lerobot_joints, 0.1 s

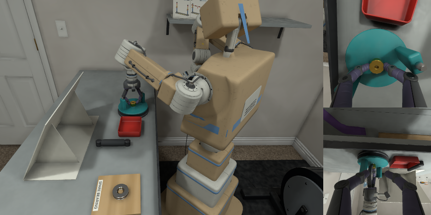R joints 121 -6 -111 137 -58 -45 96, 331 33 122, 55 53 -65, -69 72 0, 35, tips 0 -26 146, 0 26 147. L joints 109 3 -117 69 -71 26 32, 465 130 58, 0 0 -100, 56 83 0, 28, tips 0 21 145, 0 -23 146. Torso joints 456. Base. Camera -271 779 653, 53 -66 -54, -76 -65 4
{"right_j1.pos": 121.3, "right_j2.pos": -5.6, "right_j3.pos": -110.6, "right_j4.pos": 136.7, "right_j5.pos": -58.3, "right_j6.pos": -45.3, "right_j7.pos": 96.4, "right_grip.pos": 28, "right_thumb_x.pos": 0.0, "right_thumb_y.pos": -26.3, "right_thumb_z.pos": 145.9, "right_index_x.pos": 0.0, "right_index_y.pos": 25.6, "right_index_z.pos": 146.6, "left_j1.pos": 109.4, "left_j2.pos": 2.5, "left_j3.pos": -117.2, "left_j4.pos": 69.1, "left_j5.pos": -71.3, "left_j6.pos": 25.5, "left_j7.pos": 32.2, "left_grip.pos": 22, "left_thumb_x.pos": 0.0, "left_thumb_y.pos": 21.1, "left_thumb_z.pos": 144.8, "left_index_x.pos": 0.0, "left_index_y.pos": -23.1, "left_index_z.pos": 146.0, "t1.pos": 456.4, "forward.pos": 0.0, "left.pos": 0.0, "turn_left.pos": 0.0}

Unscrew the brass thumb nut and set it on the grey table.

{"right_j1.pos": 121.4, "right_j2.pos": -5.6, "right_j3.pos": -110.5, "right_j4.pos": 136.8, "right_j5.pos": -58.3, "right_j6.pos": -45.2, "right_j7.pos": 96.6, "right_grip.pos": 28, "right_thumb_x.pos": 0.0, "right_thumb_y.pos": -27.0, "right_thumb_z.pos": 146.5, "right_index_x.pos": 0.0, "right_index_y.pos": 25.9, "right_index_z.pos": 146.7, "left_j1.pos": 109.4, "left_j2.pos": 2.8, "left_j3.pos": -116.6, "left_j4.pos": 69.5, "left_j5.pos": -71.8, "left_j6.pos": 25.3, "left_j7.pos": 61.7, "left_grip.pos": 10, "left_thumb_x.pos": 0.0, "left_thumb_y.pos": -9.3, "left_thumb_z.pos": 129.6, "left_index_x.pos": 0.0, "left_index_y.pos": 22.5, "left_index_z.pos": 119.0, "t1.pos": 456.0, "forward.pos": 0.1, "left.pos": 0.0, "turn_left.pos": 0.0}
